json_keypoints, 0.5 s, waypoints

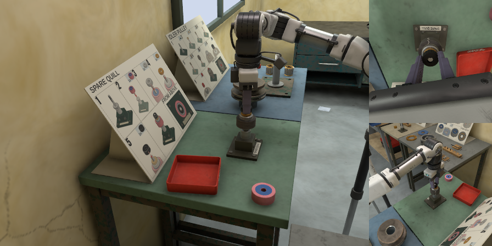R 684 149 145, 0 0 -100, 10 99 0, 30. Camera 820 976 545, 4 -88 -47, -100 -2 -6
{"arm": {"points": [683.1, 149.0, 265.1, 681.0, 124.0, 145.0, 686.1, 174.0, 145.1]}}

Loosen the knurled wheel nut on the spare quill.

{"arm": {"points": [681.9, 149.5, 266.2, 690.7, 143.8, 146.3, 673.5, 154.3, 146.2]}}
